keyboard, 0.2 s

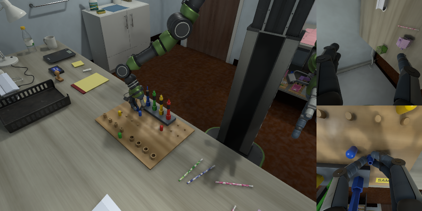R -119 747 853, 1 100 0, -82 1 57, 8, tips 0 -13 146, 12 12 147, -12 12 148. L 366 369 352, -52 51 -69, 31 86 41, 126, tips 0 75 145, 12 -74 147, -12 -74 147. Base. Camera 775, 0 65 76, 100 1 0

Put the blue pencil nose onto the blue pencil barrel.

R> r1 x8 thumb 0 3 -2 index 0 -3 -1 middle 0 -3 -1
